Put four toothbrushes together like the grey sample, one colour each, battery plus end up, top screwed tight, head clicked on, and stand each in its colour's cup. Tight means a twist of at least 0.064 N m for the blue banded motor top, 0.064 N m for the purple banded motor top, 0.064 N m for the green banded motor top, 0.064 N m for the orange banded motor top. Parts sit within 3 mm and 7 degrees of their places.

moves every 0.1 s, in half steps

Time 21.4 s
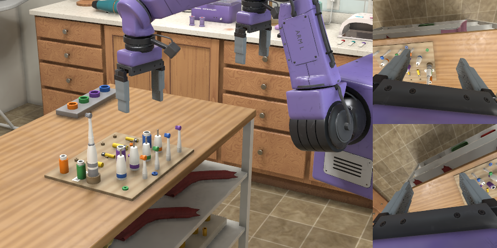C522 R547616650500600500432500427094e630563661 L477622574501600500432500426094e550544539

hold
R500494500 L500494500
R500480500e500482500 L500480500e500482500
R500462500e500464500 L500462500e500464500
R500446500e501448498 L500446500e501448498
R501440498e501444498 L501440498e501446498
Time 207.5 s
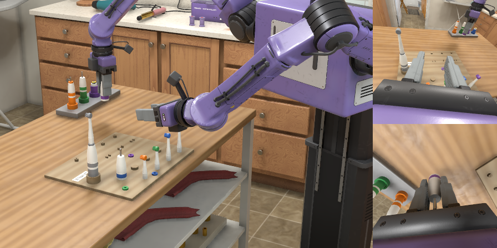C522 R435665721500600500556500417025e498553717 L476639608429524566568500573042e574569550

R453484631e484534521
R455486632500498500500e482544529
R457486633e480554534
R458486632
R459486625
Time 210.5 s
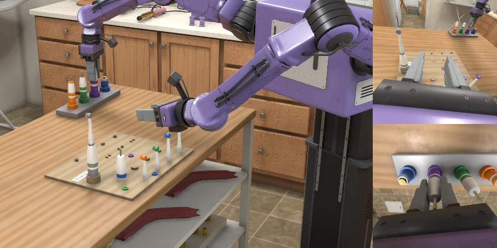C522 R420667765500600500465500407025e487581726 L476639608429524566568500573042e574569550

R498506499500644500500
R498506499500644500500
R498506499497644501500
R498506499499644502500
R498506499499644502500
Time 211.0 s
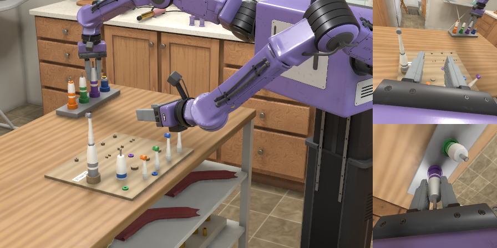C522 R420667765500600500403500474025e485582722 L476639608429524566568500573042e574569550

R498506499499644502500
R498506499499642502500
R498506499497642501500
R498506499497644501500
R499506502498644499500
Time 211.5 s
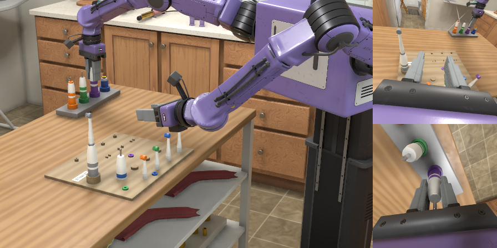C522 R420667765500600500437500578025e483583719 L476639608429524566568500573042e574569550

R500506500500642500500
R500506500500624500500 L499502502
R500506500500602500500
R500506500500566500500
R500506500498534499515
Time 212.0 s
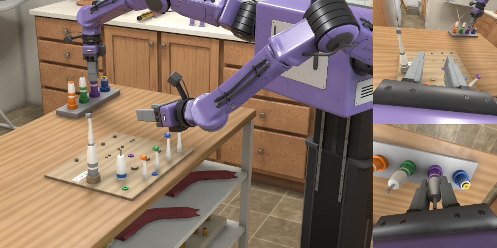C522 R420667765500600500506500600025e482584717 L476639608429524566568500573042e574569550

R500506500500512500514 L497500501
hold
R500498500500500500500
R501496498500494500500
R501494498500472500500
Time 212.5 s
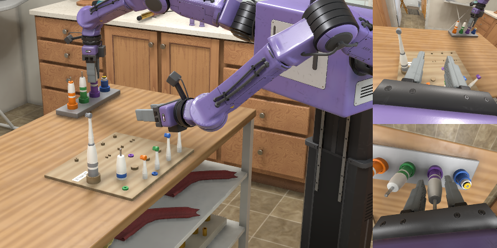C522 R420668765500600500509500600039e482584716 L476639608429524566568500573042e574569550

R500494500500442500500
R500494500500408500500
R500496500500382500500
R500498500500366500500
R500500500500360500500
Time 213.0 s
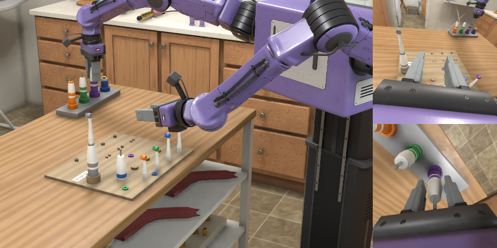C522 R420667765500600500439500579039e483582718 L476639608429524566568500573042e574569550

R502500501500360500500
R500500500500360500500
R500500500500360500500e509496509
R500500500500360500500
R501498498500358500500
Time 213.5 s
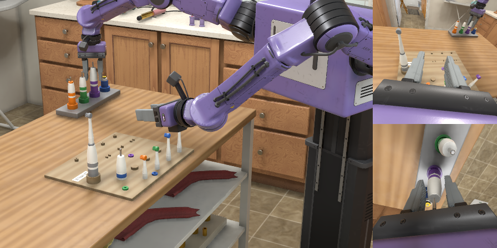C522 R420667765500600500401500488039e485582722 L476639608429524566568500573042e574569550

R501498498500358500500
R503500499500360500500
R502500501500360500500
R500500500500360500500
R500500500502360501500
